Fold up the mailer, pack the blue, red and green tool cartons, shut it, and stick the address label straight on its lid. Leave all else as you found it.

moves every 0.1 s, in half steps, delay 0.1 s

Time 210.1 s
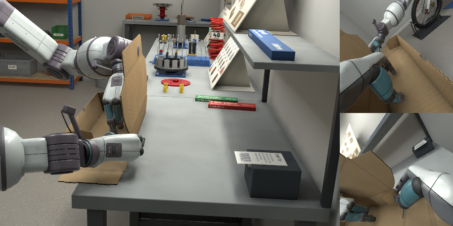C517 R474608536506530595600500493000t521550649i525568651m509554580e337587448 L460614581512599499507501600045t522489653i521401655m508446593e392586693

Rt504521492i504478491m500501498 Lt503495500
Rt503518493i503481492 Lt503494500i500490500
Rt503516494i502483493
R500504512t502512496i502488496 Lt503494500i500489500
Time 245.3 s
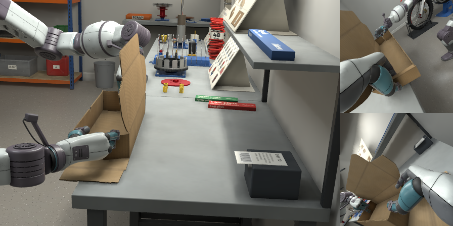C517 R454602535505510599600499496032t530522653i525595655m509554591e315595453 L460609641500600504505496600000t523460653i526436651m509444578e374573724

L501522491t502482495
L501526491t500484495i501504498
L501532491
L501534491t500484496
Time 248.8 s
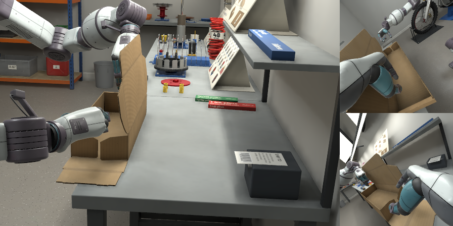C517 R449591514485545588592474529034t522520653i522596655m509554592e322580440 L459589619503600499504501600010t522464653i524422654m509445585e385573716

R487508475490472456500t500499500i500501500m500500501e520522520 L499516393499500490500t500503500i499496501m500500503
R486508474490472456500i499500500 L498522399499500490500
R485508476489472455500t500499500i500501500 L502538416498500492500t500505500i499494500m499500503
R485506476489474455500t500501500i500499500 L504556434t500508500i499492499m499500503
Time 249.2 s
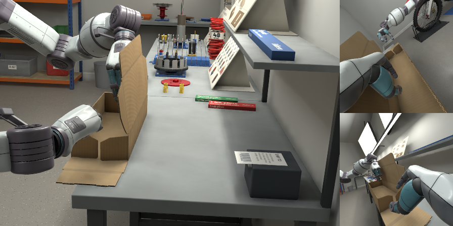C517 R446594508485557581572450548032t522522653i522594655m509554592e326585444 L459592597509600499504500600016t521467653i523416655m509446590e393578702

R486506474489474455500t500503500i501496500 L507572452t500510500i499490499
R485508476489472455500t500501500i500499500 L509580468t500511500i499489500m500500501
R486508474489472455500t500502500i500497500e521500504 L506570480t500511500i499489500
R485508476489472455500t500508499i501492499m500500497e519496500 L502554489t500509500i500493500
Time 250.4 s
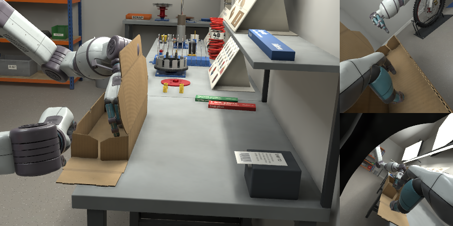C517 R440597496503574567503433574026t521525653i522590655m509554593e333587447 L461614584512599499504500600044t521487653i522398654m508446593e390588693

L503512502497500508500i500499500
L508518503499500521500
L512522500501500529500t501500501
L512524500498500532500
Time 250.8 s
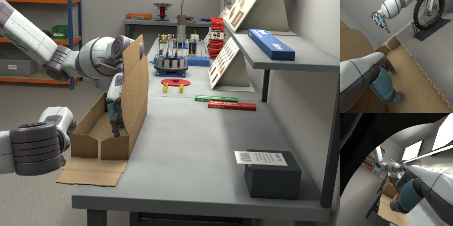C517 R439597496503574567503433574027t521525653i522590655m509554593e333587447 L461614584503600499504500600044t521487653i522398654m508446593e392587691

L509524501500500526500
L503526502t501499500
L501526503497500505500t501499500
hold
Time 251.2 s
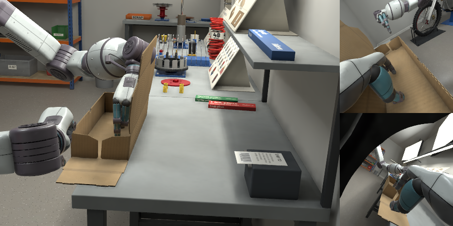C517 R440597496503574567503433574027t521525653i522590655m509554593e333587447 L462614583490599501504499600045t521487653i522398654m508446593e397585686

Lt501498500i499500501
hold
hold
R537518528496500500500
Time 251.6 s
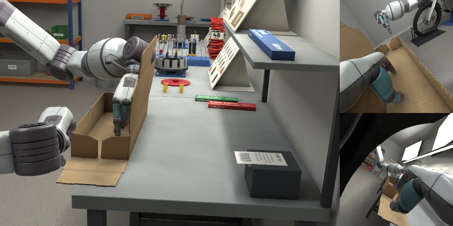C517 R439597496503574567503433574027t521525653i522590655m509554593e333587447 L462614583490599500504500600045t521487653i521398655m508446593e397585687

R572532555490502501500
R591540570489502502500
R588538566488504500500 Lt502497500i500499500
R571532560491504499500
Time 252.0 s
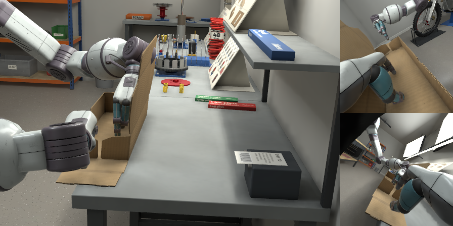C517 R453603507503578562504438578027t521525653i522590655m509554593e343589453 L462614583490599500504500600045t521487653i521398655m508446593e397585687

R549524553493502500500
R530514545496502500500
R515510540e506504509 Lt501497501
R507506538e500506507
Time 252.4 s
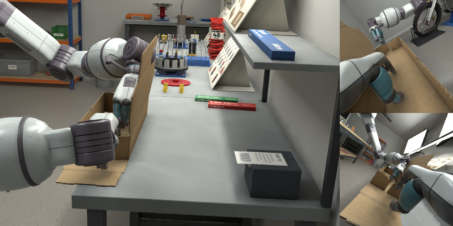C517 R461607517503581559505441581027t521525653i522590655m509554593e353592459 L462614584490599500504501600045t521487653i521398655m508446593e397585687

R505506534
R505504522 Li500500499
R503504502
R500500467
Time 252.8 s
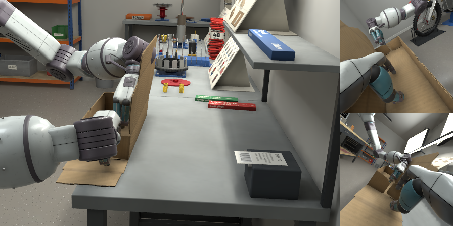C517 R462608523504581559505441581027t521525653i522590655m509554593e354593461 L462614584490599501504500600044t521486653i521397654m508446593e397585686

R494494439
R475484425503500499500 L499526502
R455480426507500500500 Li499501501
R439476428509500501500 Lt501497500
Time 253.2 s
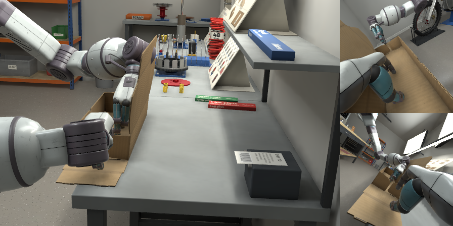C517 R458605511505580560504440580027t521525653i522590655m509554593e351591457 L462614583490599501504499600045t521487653i522397654m508446593e397585686

R431472430509498501500e431482459 Li499501501
R428472430509498501500e429480459
R434474436511498502500e436482466
R458484461 L499528502498500503500
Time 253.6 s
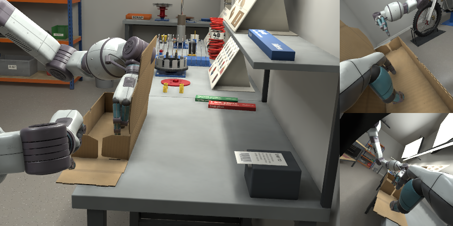C517 R443599496505576565504435576027t521525653i522590655m509554593e336587449 L462614584490600500504500600044t521487653i521398655m508446593e397585687

R488496485
R503504499
Lt503497500
R504502500500500500500 Li500501500
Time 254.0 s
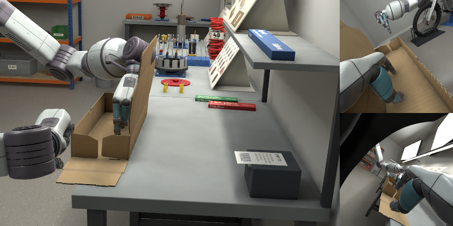C517 R439598493504574567504433574027t521525653i522590655m509554593e332586446 L462614584490599500504500600044t521487653i521398655m508446593e397585686

L501526503t503497500
R503516499 Lt504496501i501501500
R503540499
R502558501
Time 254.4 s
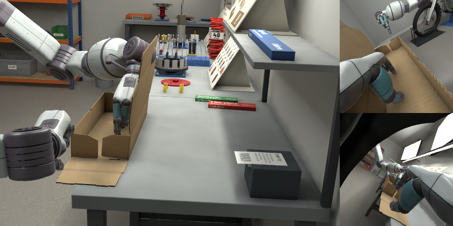C517 R439599493504574567504433574027t521525653i522590655m509554593e331586446 L462614584490599500504500600044t522486653i521397655m508446593e397585686

R503564502
R504564500500502500500
R503562499 Lt503497500
R502550508 Li499502499
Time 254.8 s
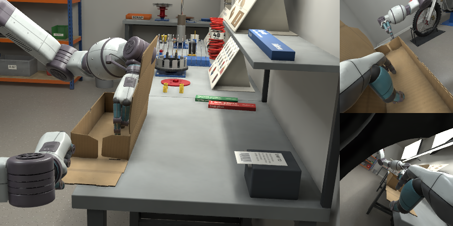C517 R439612493505574567505433574027t521525653i522590655m509554593e331590450 L462614584490599501504500600044t522486653i522397655m508446593e397585686

R504526524e498506506
R505506534
R505498537
R504490531502500501500 Lt503497500
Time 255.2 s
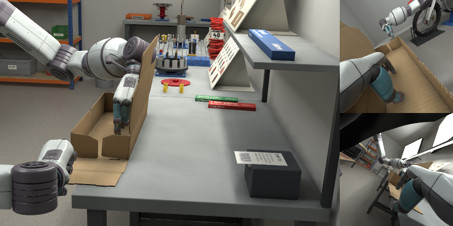C517 R439616498505574567505433574027t521525653i522590655m509554593e331592452 L462614584490599501504499600044t522486653i521397654m508446593e397585686

R504474519504500500500 Li500502501
R504462509504500500500
R503458507506500499500 L499526502i500502501
R504466519506500499500t500501500
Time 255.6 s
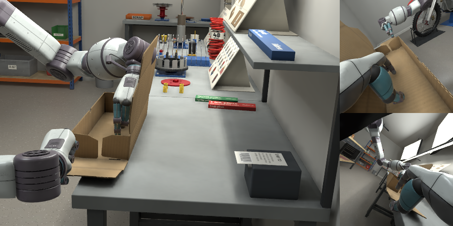C517 R440610502505573568505431573027t521525653i522590655m509554593e331593453 L462614584490599500504500600044t522487653i521398655m508446593e397585686

R505478537506500502500 Lt503497501
R508486548506500502500
R510486547
R515482540503500499500
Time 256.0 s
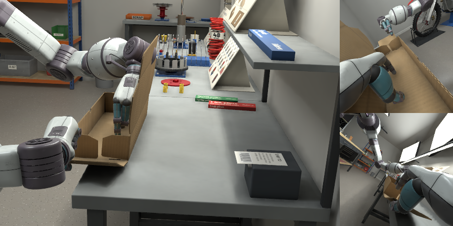C517 R440605510505570571505429570027t521525653i522590655m509554593e331594454 L462614584490599500504500600044t522487653i521398655m508446593e397585686

R520474532503500499500e518500505
R525468528500500500500t500502499
R527460529497500501500
R526454533494500501500t500503499
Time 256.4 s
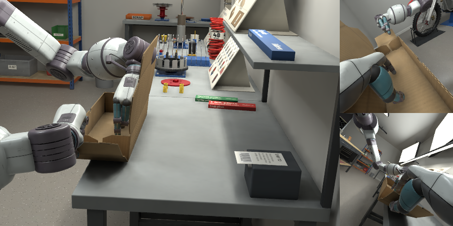C517 R444599516504570571505429570028t522524653i522590655m509554593e335595456 L462614583490599500504500600044t522487653i521398655m508446593e397585686

R525448535491500499500t500503500
R525450539491500499500
R526454545493502500500 Li500500499
R528460553494502501500 Lt503496500
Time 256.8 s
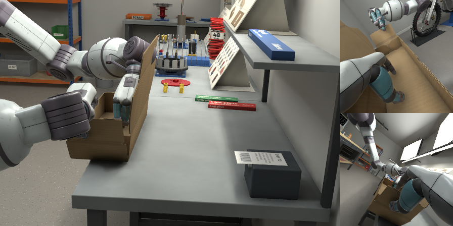C517 R449588524505574567504433574027t522525653i522590655m509554593e342592455 L462614583490599500504500600044t522487653i521398655m508446593e397585686

R527466555494500501500
R526478559494500501500t499502500
R521494563494500501500e532500513
R516512565493502500500 Li499501501
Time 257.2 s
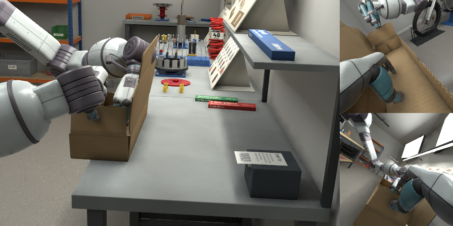C517 R454582538504578563505437578025t521526653i522590655m509554593e352591458 L462614584490599501504499600044t522486653i522397654m508446593e397585686

R513526558491502499500
R509538549491500499500
R508544536493500500500
R506524513494500501500
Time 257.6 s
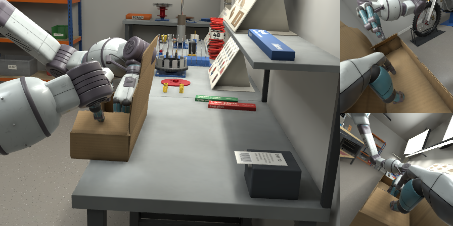C517 R455588547504582557505443582025t521526653i522590655m509554593e355592461 L462614584490599500504500600044t522487653i521398655m508446593e397585686

R502484485
R500462452t500499500 Li500501500
R496468424
R495484407t500498500
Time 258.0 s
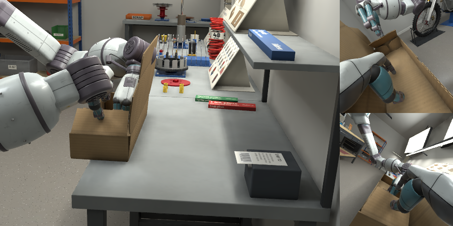C517 R455584541504583556505444583024t521528653i522590655m509554593e356590459 L462614584490599500505500600044t522486653i521398655m508446593e397585686

R497494401504500500500t500498500 Li500501500
R497498401507500500500
R495502400510500499500e472482473
R495506400510500499500
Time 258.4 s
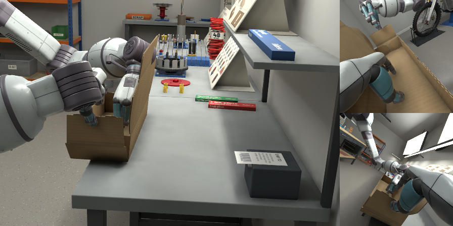C517 R453582521505581559505441580026t521525653i522590655m509554593e350586452 L462614584490599500504500600044t522486653i521398655m508446593e397585686

R496514398509500501500
R497522401509498501500
R497528404509498501500
R498524425509498501500
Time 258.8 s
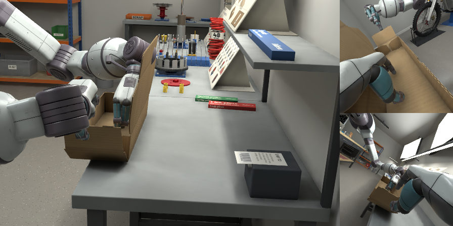C517 R452584501505576565505435576027t521525653i522590655m509554593e345584448 L462614584490599500504500600044t522486653i521398655m508446593e397585686

R501514461
hold
hold
R502502501
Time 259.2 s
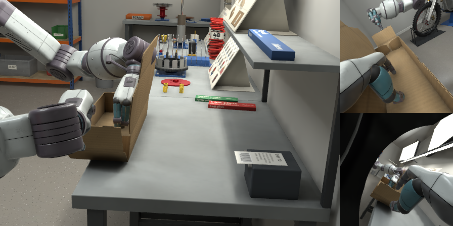C517 R451586493505574567504432574027t521525653i522590655m509554593e345583448 L462614584490599500504500600044t522486653i521398655m508446593e397585686

R504524505504500500500
R505564515514500500500e496532526
R507586526521500501500e496544540
R507576533519500500500 Lt503497501
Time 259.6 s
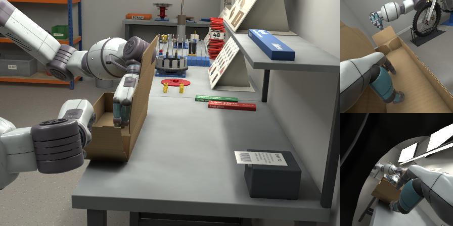C517 R452596497505568573504426568027t521525653i522590655m509554593e344589452 L462614584490599501504500600044t522486653i521398655m508446593e397585686

R506544542513500499500
R506512554
R507486559
R510478563 Lt503497500
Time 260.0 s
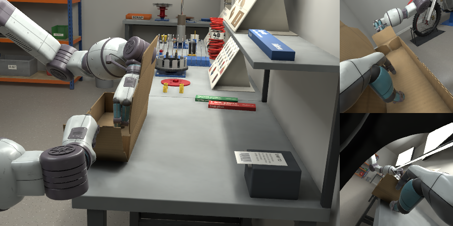C517 R452600506505563577504423563027t521525653i522590655m509554593e344594458 L462614583490599501504500600044t522486654i521398655m508446593e397585686

R507482566i500500499
R506488568e501512513
R507494566
R509500565i500501500
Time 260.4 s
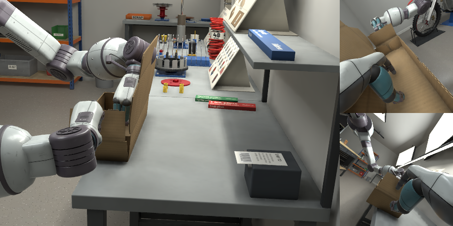C517 R453596519505564577504423564026t521525653i522590654m509554593e345596461 L462614583490599501504500600044t522487653i521398655m508446593e397585686

R507510559
R507520549
R506520535492500502500i500501500
R505514522477500502500 Lt503497500i500500501
